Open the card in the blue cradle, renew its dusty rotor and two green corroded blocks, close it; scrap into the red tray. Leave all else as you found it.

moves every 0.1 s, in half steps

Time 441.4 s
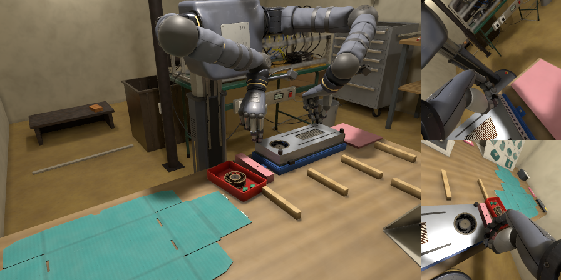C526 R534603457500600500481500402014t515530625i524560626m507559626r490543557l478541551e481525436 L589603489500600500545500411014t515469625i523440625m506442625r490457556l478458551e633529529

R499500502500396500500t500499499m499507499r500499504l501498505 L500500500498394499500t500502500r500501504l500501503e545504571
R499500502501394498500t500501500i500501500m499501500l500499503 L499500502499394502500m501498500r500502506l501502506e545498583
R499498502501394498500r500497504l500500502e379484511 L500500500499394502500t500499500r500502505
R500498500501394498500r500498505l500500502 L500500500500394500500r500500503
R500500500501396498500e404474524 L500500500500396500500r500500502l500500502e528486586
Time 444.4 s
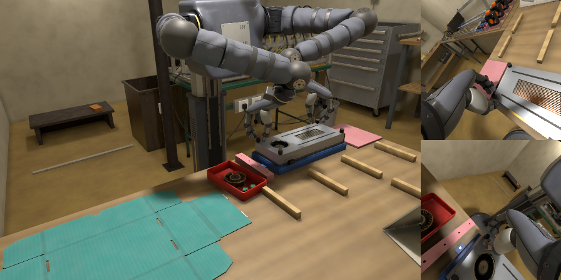C526 R534603457500600500426500568020t515529624i524564625m506565625r490540566l478539560e484527436 L589603489500600499400500509020t515471625i523436625m507436625r490460566l478461559e631531525

R497506501500482500500 L499506502
L501502503502496501500
hold
hold
R501500498t500505500i500495500m500495500 Lt500494500i500505500m500505500
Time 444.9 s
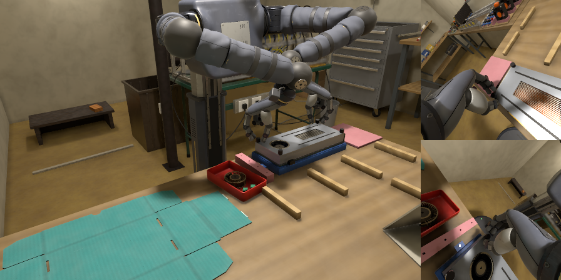C526 R534604457500600500419500558020t515529624i524564625m506565625r490540566l478539560e485527436 L589604489500600500400500496020t515471625i523436625m507436625r490460566l478461559e629530523

hold
Rt500505500i500495500m500495500 Lt500494500i500505500m500505500
Rt500505500i500495500m500495500 Lt500494500i500505500m500505500
Rt500499500i500495500m500495500 Lt500494500i500505500m500505500
Rt500499500i500495500m500495500 Lt500499499i500501500m500505500
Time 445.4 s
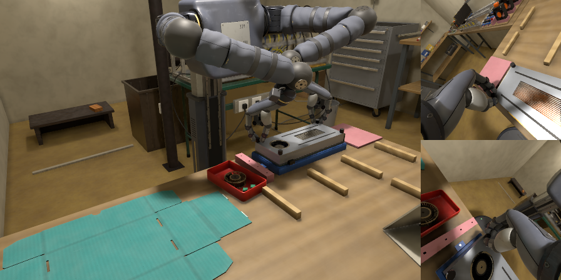C526 R534604457500600500419500558008t515533625i524556626m506557625r490540566l478539560e485527436 L589604489500600500400500496007t515465625i524442626m507443625r490460566l478461559e629530523

Ri500494500m500495500 Lm500506500
Ri500499500m500495500 Lt501492498i499504499m500502499
Rt500507499i499498499m500499499r500500499l501500499 Lt501486497i499507498m499503498r500500498l501500498
Rt501512497i498496498m500497498r500500497l501500498 Lr500500497
Ri498495498l501500497 Lm499503498l501500497
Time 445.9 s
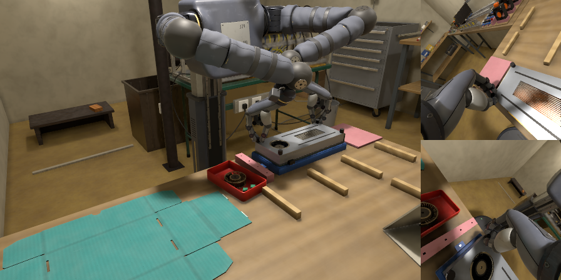C526 R534604457500600500419500559005t515534625i524554626m506554625r490540565l479539559e485527436 L589604489500600500400500496004t514463625i524443626m506445625r490460564l479461558e629530523

Rt501511497i499494498m500495498r500500497 Li498507498r500500497
R499500502499516502500r500500497l501500497 L503500499500516500500t502488496m500504498r500500497l501500497
R499500502499556502500r500500497 L503500499500556500500t502486495i498508497m500504498r500500497
R500500500500588500500r500500497l501501498e440506490 L500500500500588500500t502485495i498509497r500500497l500500498e528464539
R500500500500600500500t502512496m499495497r500500497l500500498 L500500500498600499500r500500497l500500498
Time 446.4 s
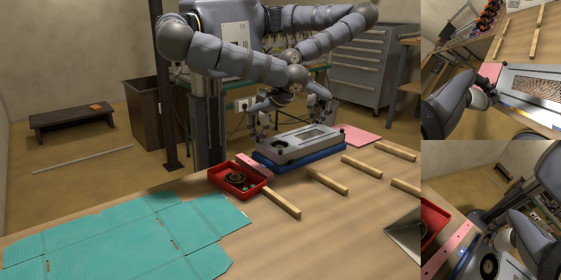C526 R534604457500600500445500584004t514534625i524553626m507554626r490540561l479539555e479528435 L589604489500600501405500532003t514463625i524443626m506446625r490460560l479461554e633526528

R500500500500604500500t502513496i498494498m499494497l500500498e414502498 L500500500498602499500e542456569
R500500500500604500500t502515495m499493496r500501497l500500498 L500500500500604500500r500499498l500499498
R497500501500604500500l500501498e406494507 L498500499502604501500e550494608
R497500501501604498500i498493497 L498500499500602500500e550516619
R499500502501604498500t503514496r500501499l500501499 L498500499499602502500t502487496r499499499l500499499
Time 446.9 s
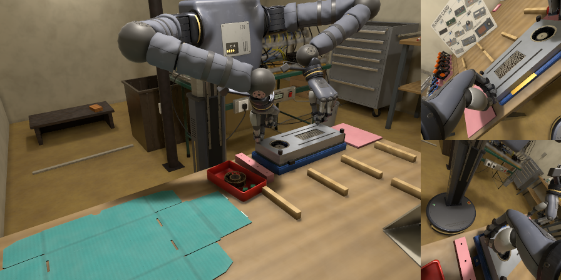C526 R534604457499600500538501593003t514535624i524553626m506553625r490541557l479540552e456528436 L590604489500600501473499596003t514463625i524443626m506446625r491459557l479460552e645521553

R497500501500602500500e421478521 L497502501500602500500t502485495i499509496
R497500501500590500500 L496502500500592500500r499499499l500499499
R499500502501562498500m500493497r499501499l500501499 L497500501499564502500r500498499
R499500502501538498500 L497500501499538502500t503485495i498508497
R499500502500528500500e495476504 L496500500500528500500t503486495
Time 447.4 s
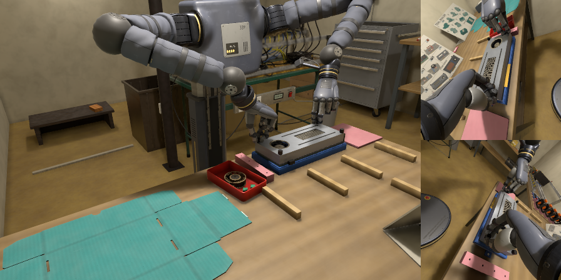C526 R534604457500600501588500547003t514535625i524553625m506554625r490542556l478541551e442523440 L590604489500600500540500591002t514463625i525444625m506446625r490457556l478459551e644509559

R499500502497526501500t503512496i498494498m499494497r500501500 L497500501502526501500e481460474
R499500502498526499500t503514496m499493497 L497500501502526501500t503485495e489476484
R497500501500526500500e495488504 L497500501500526500500e497492493
R499500502500526500500t503511497i499494498m500495498e491500504 L497500501500526500500e499500494
R499500502500530500500m500494497 L497500501500528500500t503486495e508520505
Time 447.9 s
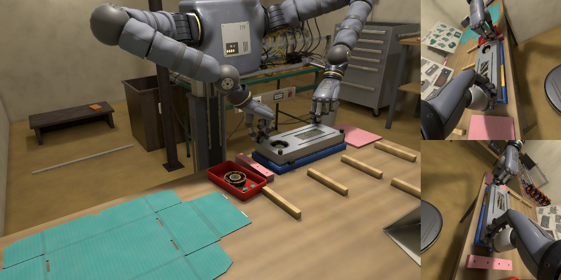C526 R534604457500600500597500524004t514535625i524554626m506554625r490543556l478541551e442518441 L590604489500600500561500579002t514462625i524444626m506446625r490457556l478459551e641504556

R499500502500534500500t503512496i499493497 L496500500500536500500
R498500503500538500500t503514495m500493496 L496500500500540500500e529580533
R498500503502540501500 L497498501500542500500
R499500502502542501500 L496498502500542500500e513568513
R498500503499548502500 L496500502500548500500t502487496m500502499e508570503
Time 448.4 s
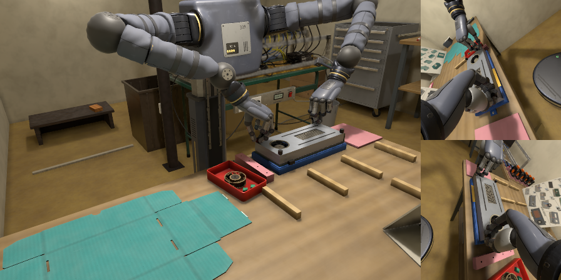C526 R534604457500600501599501489003t514535624i525553625m506554625r490543556l478541551e438523441 L590604489501600500585500553003t514463625i524444625m506447624r490457556l478459551e647521561

R498500503499566502500 L498500503500566500500t502485495
R498500503500584500500e530544486 L498500503500584500500
R499500502500596500500 L496500502502596501500t503485495
R499500502500602500500e590536474 L496498502503602499500i497509497
R499500502499604502500 L498500503501604498500
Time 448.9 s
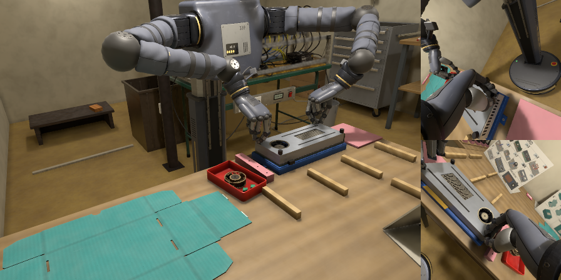C526 R534604457500600501563501423003t515536624i525553625m506554625r490543556l478541551e449534438 L590604489500600500598500478003t514463625i524444626m506446625r490457556l478459551e643531548

R499500502499604502500 L498500503500604500500
R499500502499604502500e612534491 L498500503501604498500e455502422
R499500502498604503500e616500496 L498500503501606498500e455488422
R499500502500604504500t505513496e613466501 L500500504501606498500e455480429
R499498502500598504500e596452506 L500500504501598498500
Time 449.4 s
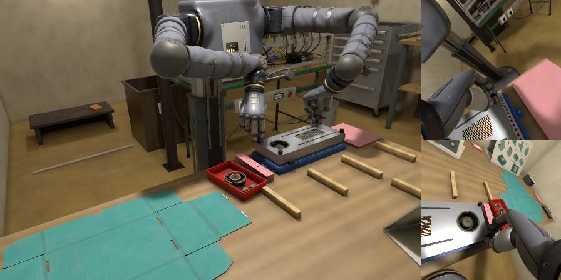C526 R534604457501600501473501404002t513536624i525552625m506554625r490543556l478541551e478537436 L589604489499600499537500407003t516464625i523444626m506447624r490457556l478459551e632530527

R499498502499562502500e553466505 L501500503502560497500
L501500503500522496500t499484495m501500500
R499498502501504503500 L501500503499504497500
Rt507513496m499491496
hold
